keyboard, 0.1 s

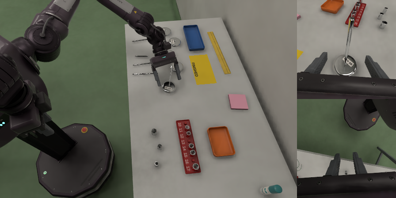R -266 459 192, -1 100 0, -40 0 92, 30. L 89 720 520, 29 59 -75, -93 0 -36, 90. Camera 1623, -1 86 51, 100 1 0

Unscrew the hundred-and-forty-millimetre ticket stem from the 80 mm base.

L> a2 f4 w5
